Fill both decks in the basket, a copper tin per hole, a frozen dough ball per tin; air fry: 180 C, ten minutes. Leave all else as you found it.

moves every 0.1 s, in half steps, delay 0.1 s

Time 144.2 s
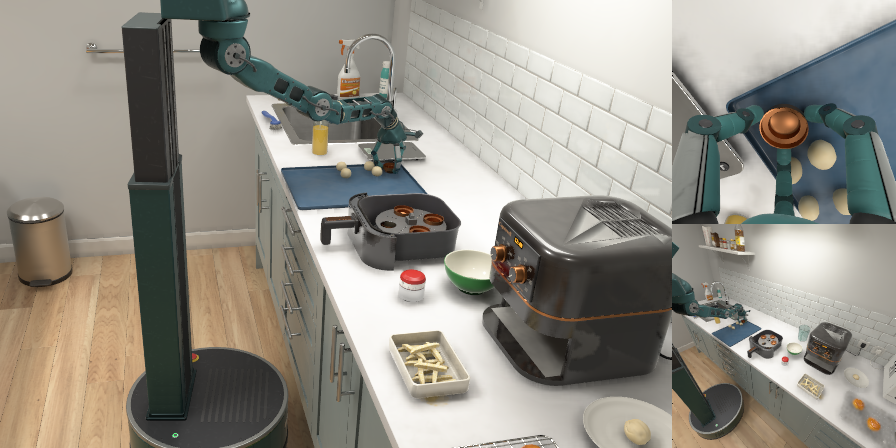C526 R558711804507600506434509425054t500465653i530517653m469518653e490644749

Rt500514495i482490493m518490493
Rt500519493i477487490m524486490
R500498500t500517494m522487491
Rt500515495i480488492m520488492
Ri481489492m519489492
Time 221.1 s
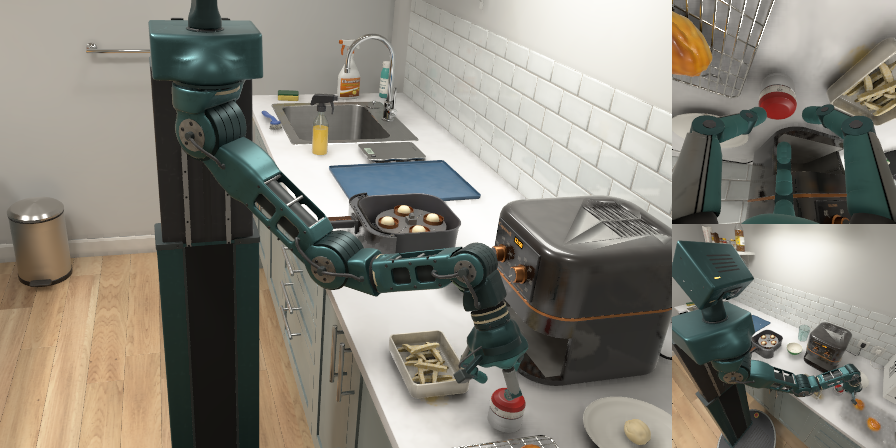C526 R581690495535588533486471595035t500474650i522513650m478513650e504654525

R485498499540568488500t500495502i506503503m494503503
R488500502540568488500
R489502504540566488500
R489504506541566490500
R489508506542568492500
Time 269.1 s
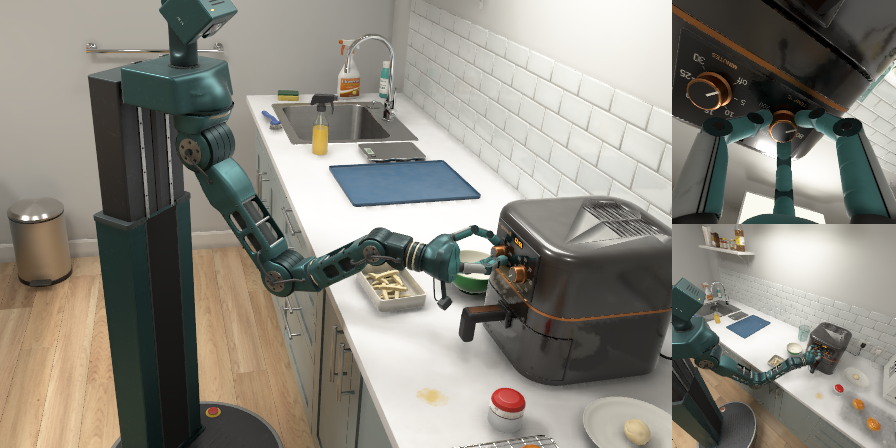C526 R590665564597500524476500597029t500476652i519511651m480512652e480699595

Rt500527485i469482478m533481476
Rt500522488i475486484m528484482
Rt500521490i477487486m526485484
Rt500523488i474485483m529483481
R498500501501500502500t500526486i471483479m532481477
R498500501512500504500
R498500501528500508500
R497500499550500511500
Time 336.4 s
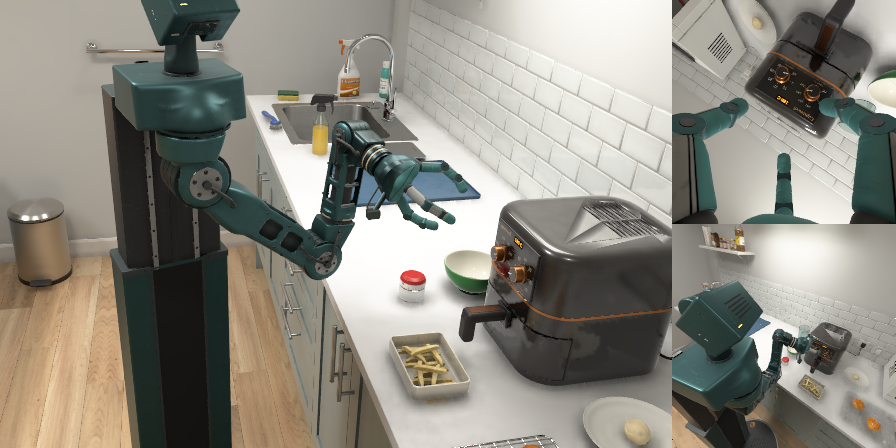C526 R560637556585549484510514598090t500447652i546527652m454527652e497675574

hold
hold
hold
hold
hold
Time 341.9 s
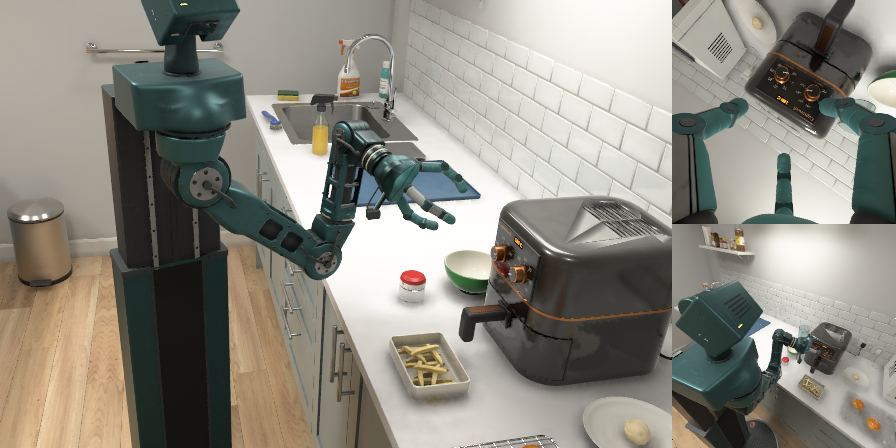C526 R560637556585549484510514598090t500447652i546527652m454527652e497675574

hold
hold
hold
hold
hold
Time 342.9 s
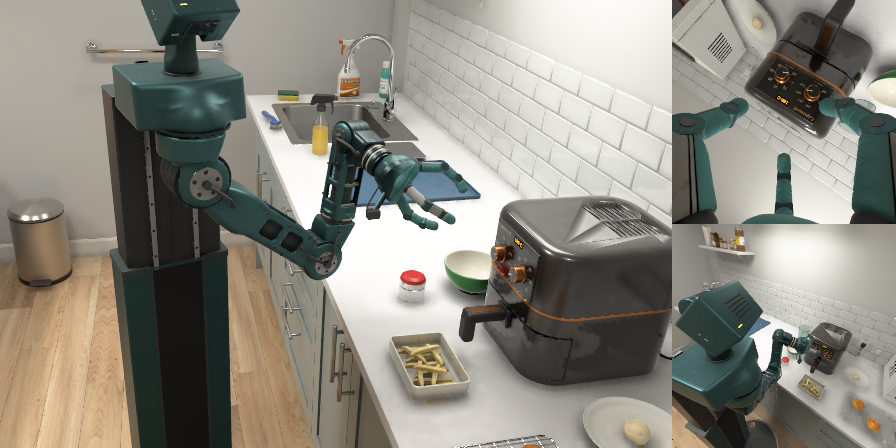C526 R560637556585549484510514598090t500447652i546527652m454527652e497675574

hold
hold
hold
hold
hold
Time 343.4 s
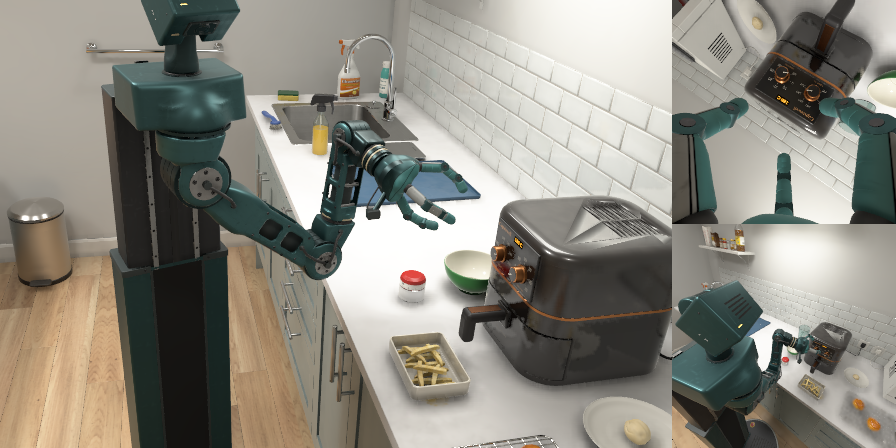C526 R560637556585549484510514598090t500447652i546527652m454527652e497675574

hold
hold
hold
hold
hold
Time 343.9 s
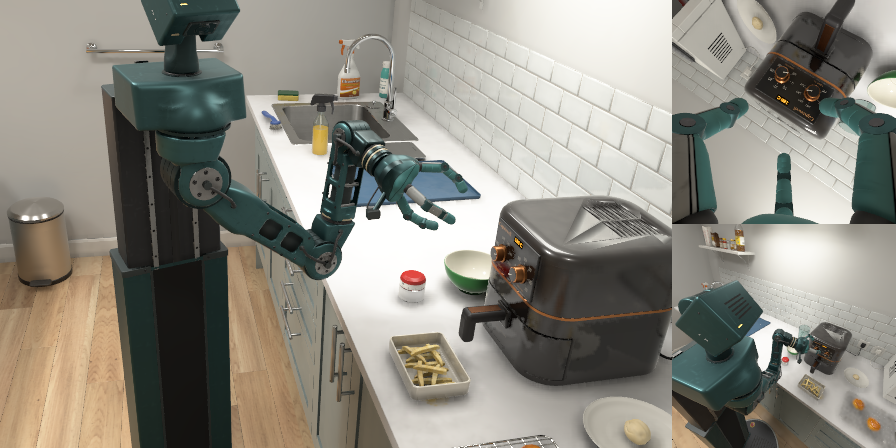C526 R560637556585549484510514598090t500447652i546527652m454527652e497675574

hold
hold
hold
hold
hold
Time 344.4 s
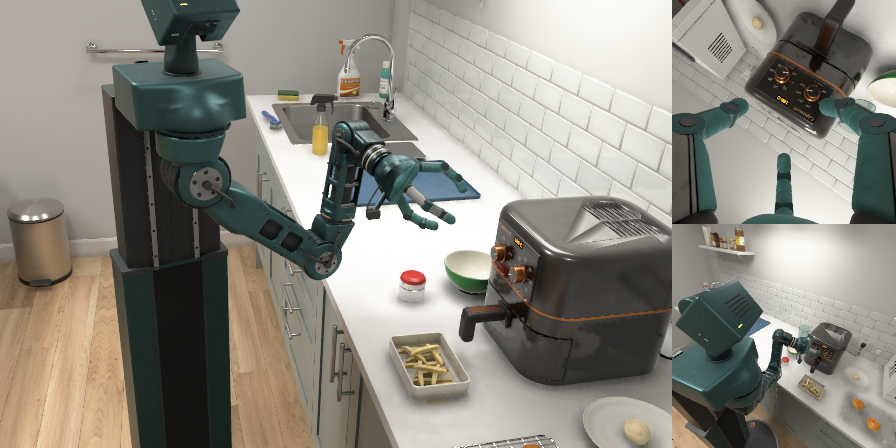C526 R560637556585549484510514598090t500447652i546527652m454527652e497675574

hold
hold
hold
hold
hold
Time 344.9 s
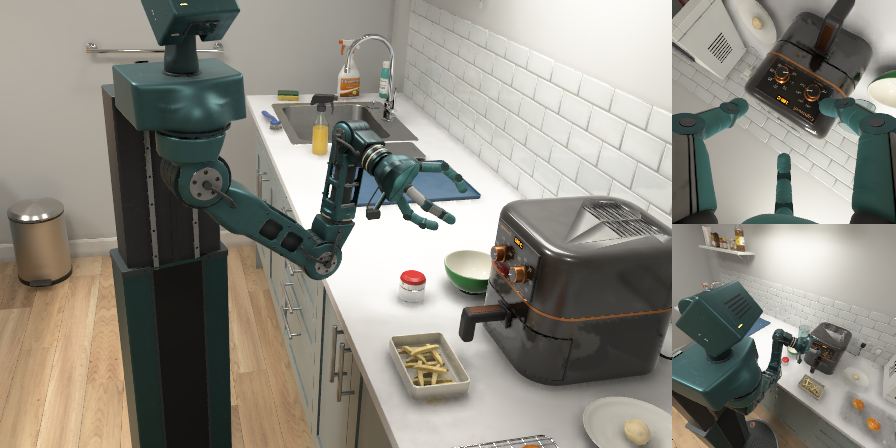C526 R560637556585549484510514598090t500447652i546527652m454527652e497675574

hold
hold
hold
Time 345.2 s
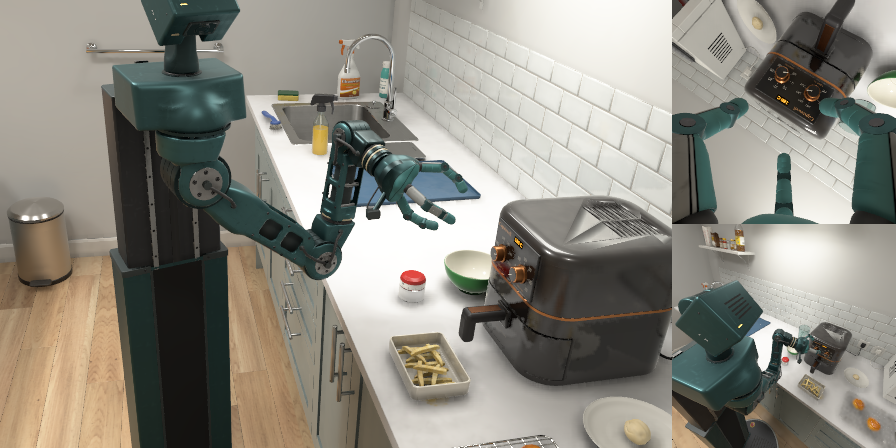C526 R560637556585549484510514598090t500447652i546527652m454527652e497675574

hold
hold
hold
hold
hold
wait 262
done
